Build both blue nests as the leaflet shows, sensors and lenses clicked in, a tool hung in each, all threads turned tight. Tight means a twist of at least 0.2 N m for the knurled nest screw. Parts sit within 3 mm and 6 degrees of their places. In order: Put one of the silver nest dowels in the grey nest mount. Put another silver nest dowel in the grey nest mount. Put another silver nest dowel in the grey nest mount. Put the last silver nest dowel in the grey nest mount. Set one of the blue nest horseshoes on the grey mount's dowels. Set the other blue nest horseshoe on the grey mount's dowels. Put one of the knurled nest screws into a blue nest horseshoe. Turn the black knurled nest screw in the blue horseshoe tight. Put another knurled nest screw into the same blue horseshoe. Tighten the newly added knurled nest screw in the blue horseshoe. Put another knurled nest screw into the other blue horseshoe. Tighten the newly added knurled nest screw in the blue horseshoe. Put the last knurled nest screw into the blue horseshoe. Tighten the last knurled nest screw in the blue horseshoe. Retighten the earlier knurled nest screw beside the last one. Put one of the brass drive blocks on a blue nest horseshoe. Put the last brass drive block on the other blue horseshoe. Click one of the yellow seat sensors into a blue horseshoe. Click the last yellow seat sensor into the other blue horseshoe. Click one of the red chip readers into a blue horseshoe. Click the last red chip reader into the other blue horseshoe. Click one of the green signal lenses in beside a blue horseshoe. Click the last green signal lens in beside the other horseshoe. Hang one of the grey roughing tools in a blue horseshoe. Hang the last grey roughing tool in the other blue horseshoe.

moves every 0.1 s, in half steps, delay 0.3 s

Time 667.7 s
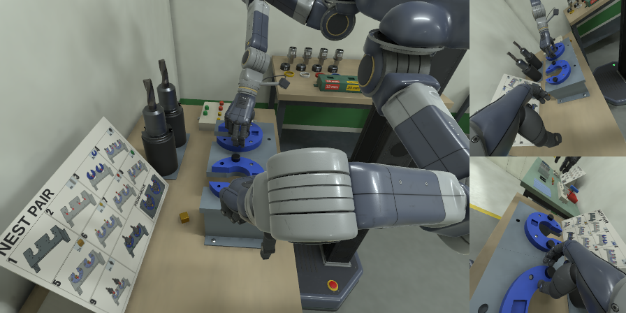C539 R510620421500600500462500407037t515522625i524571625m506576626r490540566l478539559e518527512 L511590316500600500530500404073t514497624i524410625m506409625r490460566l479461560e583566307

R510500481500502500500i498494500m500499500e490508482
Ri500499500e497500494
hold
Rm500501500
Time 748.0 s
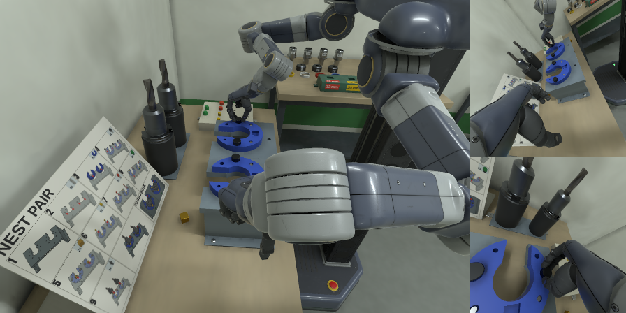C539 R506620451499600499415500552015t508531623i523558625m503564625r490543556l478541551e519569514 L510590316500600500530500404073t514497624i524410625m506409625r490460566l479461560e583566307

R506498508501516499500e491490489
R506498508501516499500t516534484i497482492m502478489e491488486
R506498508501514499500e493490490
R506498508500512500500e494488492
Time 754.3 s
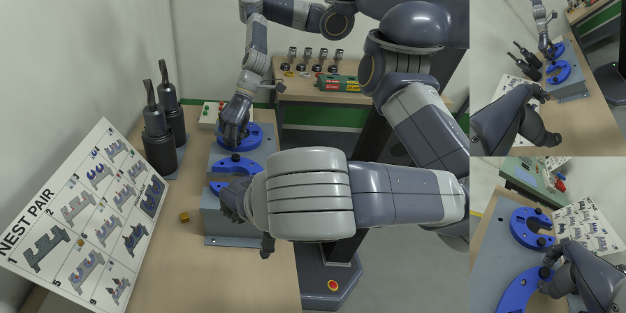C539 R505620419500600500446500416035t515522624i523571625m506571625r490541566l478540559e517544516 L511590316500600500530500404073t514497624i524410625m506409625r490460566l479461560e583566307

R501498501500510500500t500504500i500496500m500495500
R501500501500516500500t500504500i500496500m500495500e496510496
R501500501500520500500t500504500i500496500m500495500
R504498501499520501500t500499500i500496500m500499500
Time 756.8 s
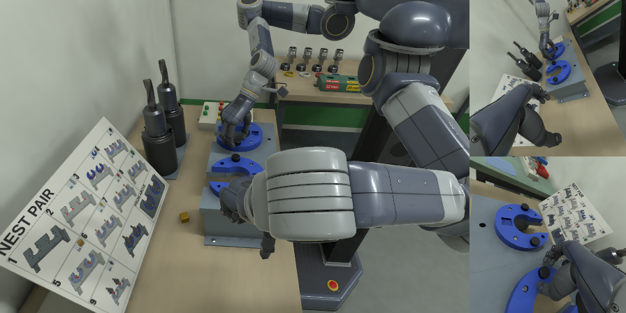C539 R505620419500600500427500432044t515517624i524575625m506576625r490540563l478540557e515549514 L510590316500600500530500404073t514497624i524410625m506409625r490460566l479461560e583566307

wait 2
Rt500505500i500496500m500496500l501499501
hold
Ri500496500m500496500
Rt500504499i500499500
Rt501511498i500495500m500495499r500500498l500500498
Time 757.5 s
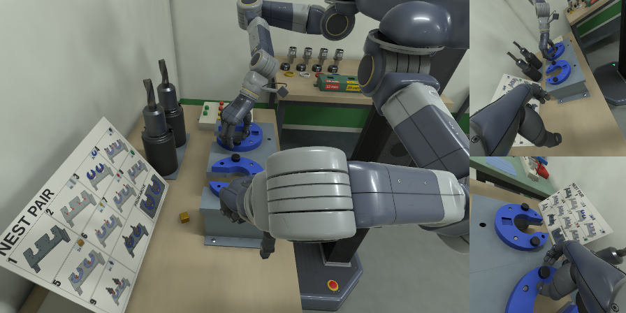C539 R505620419500600500427500432041t515519624i523574625m506575625r490540566l479539560e515549514 L510590316500600500530500404073t514497624i524410625m506409625r490460566l479461560e583566307

Rt500502500i500499500m500499500r499500500l500500499
Rt500507499i500496499m500496499r500500498l500501498
Rt499495501i500502500m501502501r500500501l500500501
R497498506t499495501l500500501
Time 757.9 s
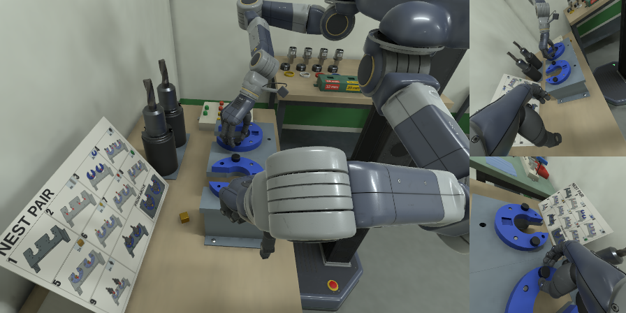C539 R505620419500600500427500432029t516527623i523570625m506570624r490540565l479539559e515549514 L511590316500600500530500404073t514497624i524410625m506409625r490460566l479461560e583566307

R490498513t499493501m500502501
R480498512t500497500
R466498501t501500500
R481498479t500501500
R526500453t500501500e481508451
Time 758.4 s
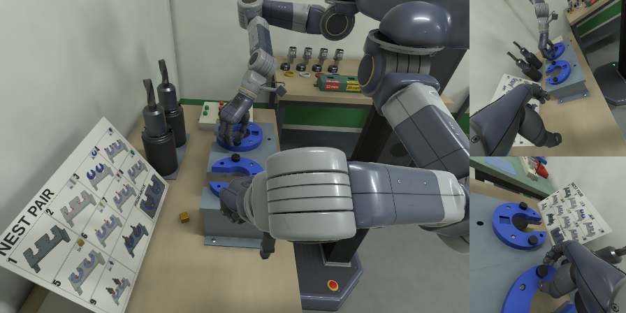C539 R502620421500600500427500431036t515521625i523571625m506571625r490540566l479539559e516548516 L510590316500600500530500404073t514497624i524410625m506409625r490460566l479461560e583566307

R559500465500500500500e485512461
R575498506t512505500e501510504
R545496540t514508500e516502541
R488498564t503502500e527484562
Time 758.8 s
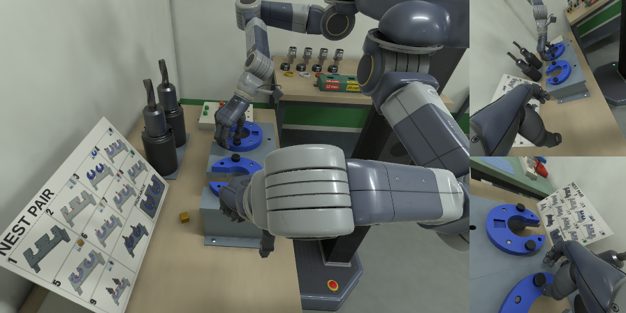C539 R504621416500600501427500432041t505516624i523571625m506571625r490540566l479539559e514549509 L510590317500600500529500404073t514497624i524410625m506409625r490460566l479461560e583566308

R450502546t499500500e518480539
R435504501m499491498e494488492
R464500460i499494500m500497499e478498451
R519498437i500498500m500499500
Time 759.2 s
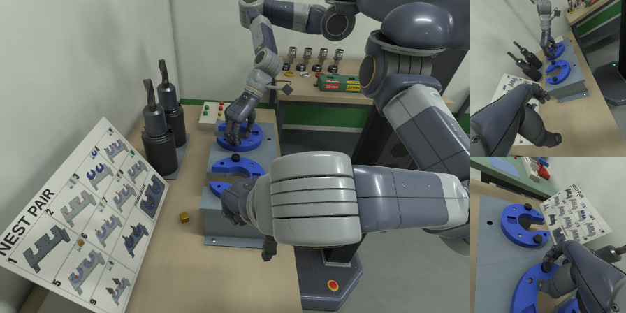C539 R505620423500600500427500431037t516523624i525576626m506573626r490540566l479539559e517547518 L511590315500600500530500405073t514497624i524410625m506409625r490460566l479461560e583566307

R556498459m500501500
R575496503t510505501i500501500
R545496543t513508501i500501500e516498541
R487498565t503502500e527480565
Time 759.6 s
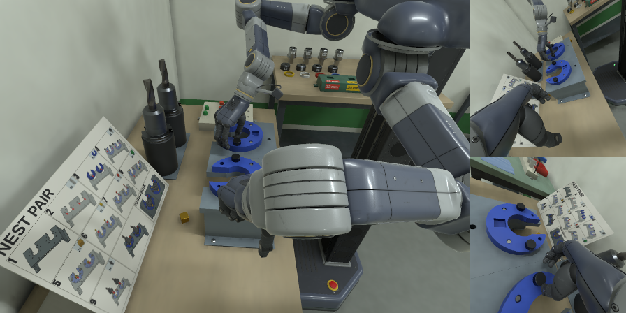C539 R504621416500600501427501432040t505516624i524571625m506571625r490540566l479539559e514549509 L510590316500600500529500404073t514497624i524410625m506409625r490460566l479461560e583566308

R461502546e516484538
R473504499t498499500m499490498e494496489
R491502475i498493499e484504465
R502498480m500499500
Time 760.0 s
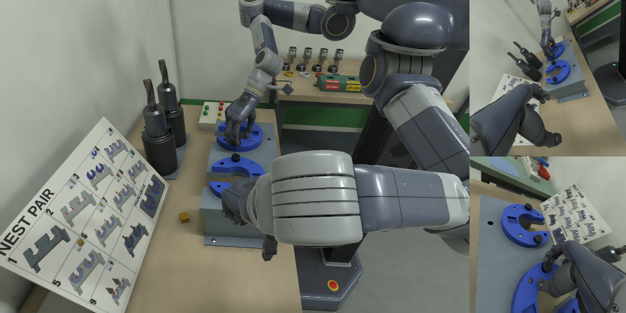C539 R506620423500600500428499431038t516523624i525577626m506574626r490540566l479539559e517547518 L511590315500600500530500405073t514497624i524410625m506409625r490460566l479461560e583566307

R504498493i500499500
hold
Rm500501500
R501500501t500506500i500496500m500495500
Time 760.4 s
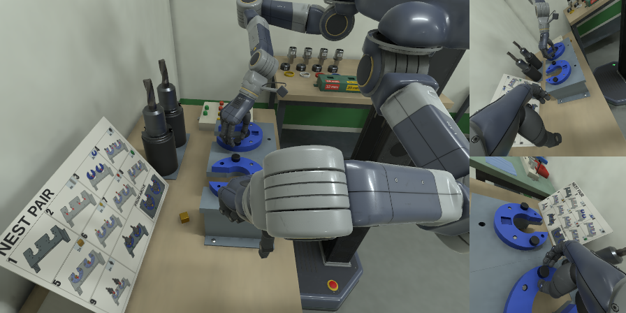C539 R505620419500600500427500432034t515522625i523571625m506571625r490540566l479539559e515547513 L510590316500600500529500404073t514497624i524410625m506409625r490460566l479461560e583566307

R503500497i500495500m500495500
R504500496t500506500i500495500
Rt500501500i500495500m500495500
Ri500495500m500495500
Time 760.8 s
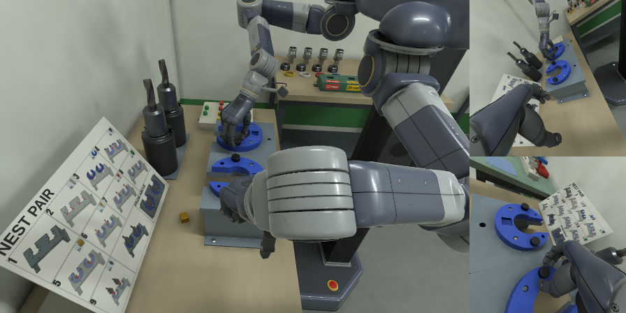C539 R505620419500600500427500432027t515526625i524568625m506567625r490540566l479539559e515548513 L510590316500600500530500404073t514497624i524410625m506409625r490460566l479461560e583566307

Ri500495500
Ri500495500m501500500
Ri500495500m500501500
R503498503500502500500i500495500
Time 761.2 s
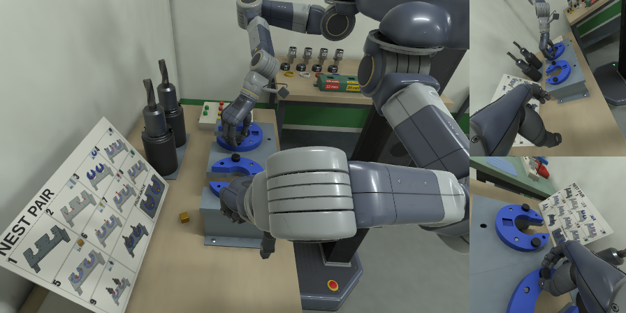C539 R505620418500600500427500432023t514525625i524563625m506563625r490540566l479539559e515548513 L511590316500600500530500404073t514497624i524410625m506409625r490460566l479461560e583566307

R503498503500508500500t501504499i500499500m500499500
R501500501500512500500t502516496i499494498m500493498r500500499l500500499
R503500500500516500500t503528491i497488495m499487495r500500497l501500497
R503498500500520500500t503531489i497486494m499486494
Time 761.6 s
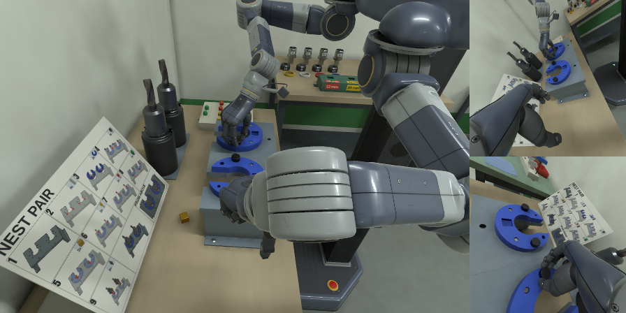C539 R505620418500600500425500434021t515526625i524559626m506564626r490540566l479539559e515548512 L511590316500600500530500404073t514497624i524410625m506409625r490460566l479461560e583566307

R501498501499522501500t504529489m499487494r500500497
R501498501499520501500m500486494r500500497l501500497e494502483
R500498503500514500500t507532488i497485494m500484493
R500498503500508500500t509536485i497484493m499482491r500500497
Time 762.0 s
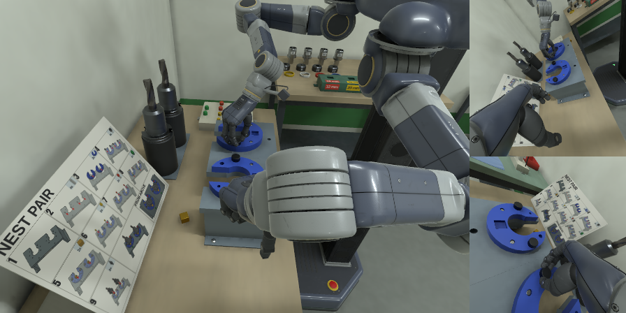C539 R505620418500600500417500445017t512528624i523557625m506563625r490540563l479539557e514551509 L511590316500600500530500404073t514497624i524410625m506409625r490460566l479461560e583566307

Rt509539482i497482492m498480490r500500497l500500498
R500498503501502501500t510539482
Rr500501498l500501498
Ri494487494m502480490
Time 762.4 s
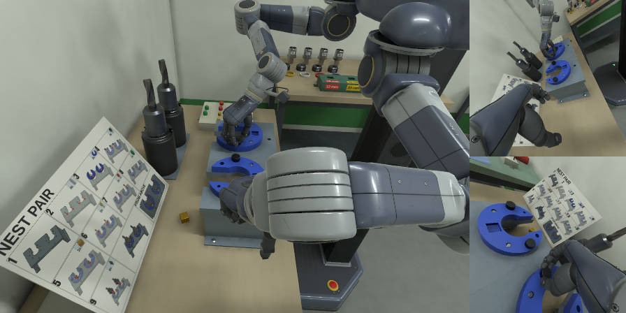C539 R505620418500600500413500451016t511529624i525556625m505562625r491540560l479539554e513551508 L511590316500600500530500404073t514497624i524410625m506409625r490460566l479461560e583566307

R499498501500502500500
R499498501500506500500t511538482r499501499l500501499
R497498503500510500500
R497498506500512500500t513538482m497478489r499501499
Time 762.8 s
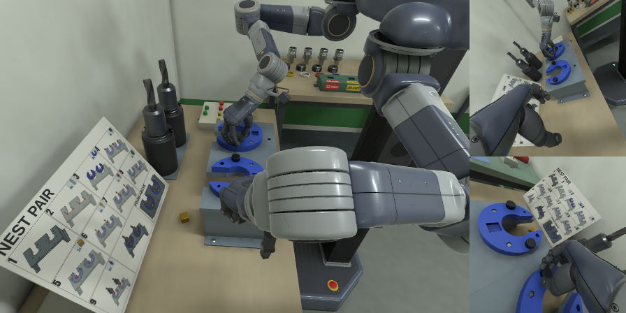C539 R506620418500600500413500451014t511529624i525554624m507563626r491541558l479540552e513551507 L511590316500600500530500404073t514497624i524410625m506409625r490460566l479461560e583566307

R497498506500514500500
R497498506501516501500t509537483m495477489r500501499l500501499
R497498509501516501500t503534484i497486494m493475488
R502498513501514499500t496524488i497484493m494482491r500501499
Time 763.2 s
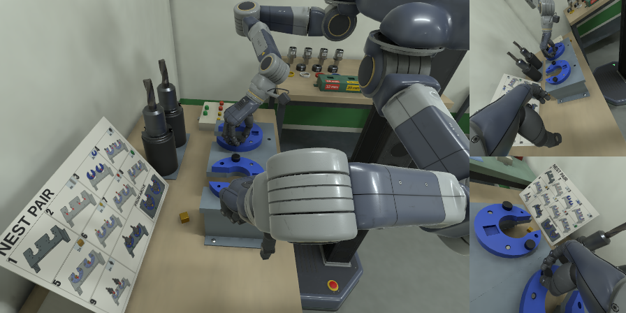C539 R506620417500600499409500458009t519534623i523552624m512563625r490541557l479541551e513553505 L511590316500600500530500404073t514497624i524410625m506409625r490460566l479461560e583566307

R506500514501514499500i498481492m496483492r500501499
R510500515503514500500i500480491m499483491
R509502514503514500500
R510502513501516499500t496520488i497479490
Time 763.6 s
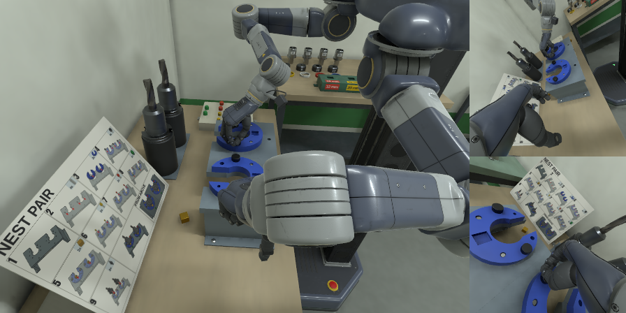C539 R504620417500600499405500468000t523549619i519555625m501557624r490542556l478542551e512554502 L510590316500600500530500404073t514497624i524410625m506409625r490460566l479461560e583566307

R512502511501516499500t495521488i494479491
R510502510501514499500m505483492
R510502510501514499500
R512504511501514499500t495522487i494479490m505482491e498502482
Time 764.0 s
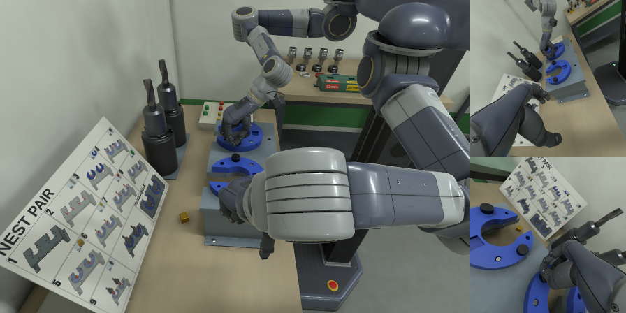C539 R504620417499600499402499479000t526549619i524555626m500557624r490543556l478542550e511555499 L510590316500600500530500404073t514497624i524410625m506409625r490460566l479461560e583566307

R513504510501514499500t495523487e497498483
R513504510503514497500i494479490m504481490e498506482
R513504510503514497500e498508484
R513504510501514499500t495524486i495478490
